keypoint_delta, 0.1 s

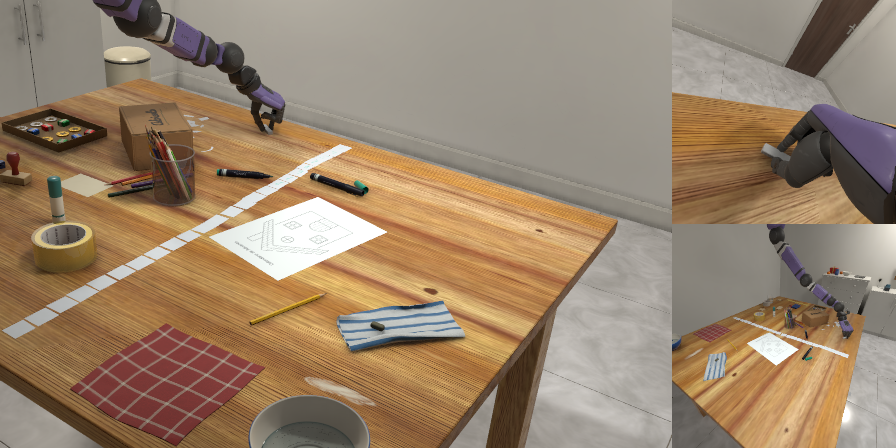R -143 713 1907, -5 99 11, 94 1 35, 0, tips 15 34 122, 17 58 121, 7 33 80, -8 30 72, -17 30 63. Base. Camera 727, 3 46 89, 100 -6 0

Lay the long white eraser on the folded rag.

R500501500t501512496i502490497m500499496r500499496l501500496 B500500500
